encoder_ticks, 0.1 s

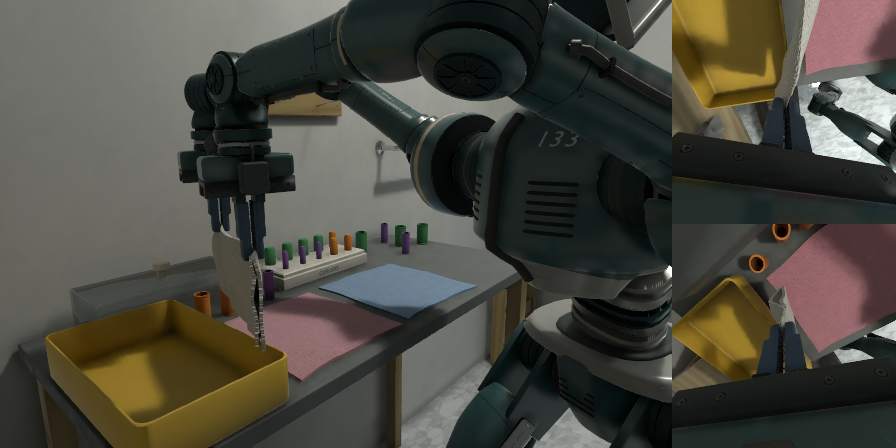R joints -37 136 37 96 -55 78 119, 464 -296 201, 0 0 -100, -100 -4 0, 4. L joints 117 -9 -105 64 -57 87 -20, 451 -105 200, -2 0 -100, -100 -5 2, 4. Torso joints 288. Base. Camera 561 457 345, -37 -91 -20, -93 38 -2
1629,3601,2468,3140,1422,2938,3397,4,3382,1951,849,2771,1405,3033,1818,4,288,0,0,2048

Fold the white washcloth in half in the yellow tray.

1629,3601,2468,3140,1421,2938,3396,0,3382,1951,849,2771,1405,3033,1820,0,288,0,0,2048
